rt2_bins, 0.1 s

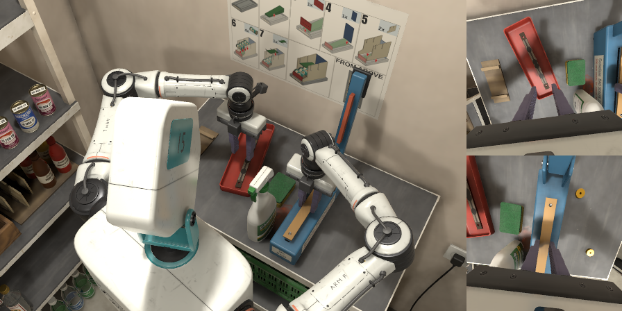R 484 -38 97, 0 0 -100, 16 -99 0, 25. L 485 202 130, 0 0 -100, 16 -99 0, 40. Camera -146 -395 1253, 43 43 -79, 67 -74 -4

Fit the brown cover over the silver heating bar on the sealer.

0 128 128 128 128 128 128 176 128 128 128 128 128 128 175
